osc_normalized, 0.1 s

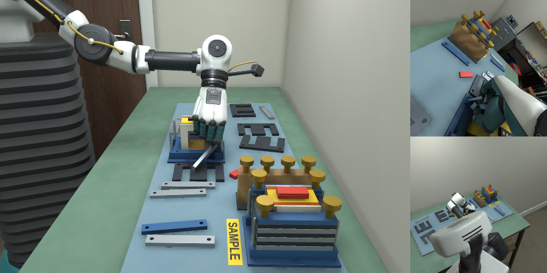R 458 -572 50, -6 10 -99, -36 -93 -8, 0, tips 16 32 110, 22 43 94, 6 45 63, -10 44 55, -22 42 50. Base. Camera 216 -1242 398, 28 87 -41, 95 -32 -1

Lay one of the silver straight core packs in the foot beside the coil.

[-0.002, 0.002, 0.000, 0.000, 0.000, 0.000, 1.00, 0.002, 0.009, -0.004, 0.000, 0.000, 0.000, 0.000, 0.000, 0.000, 0.000, 0.000, 0.000, 0.000, 0.000, 0.000, 0.000, 0.000, 0.000]
